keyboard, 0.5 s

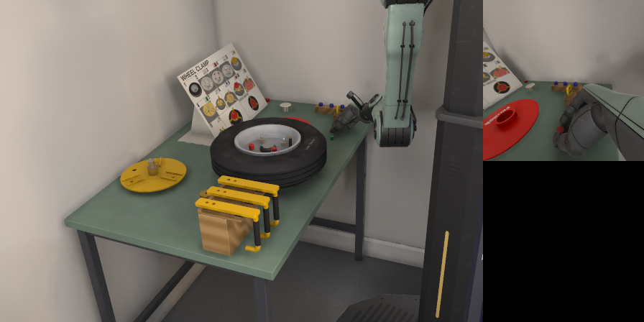R 280 886 1868, -68 69 22, 31 0 95, 10, tips 20 34 148, 21 74 149, 8 52 86, -13 48 76. Base. Camera 1647, -4 47 88, 100 8 0

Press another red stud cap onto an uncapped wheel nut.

> r14 s3 k3 q4 l9 z5 thumb -1 -4 1 index -1 7 1 middle -1 0 4 ring 0 0 4
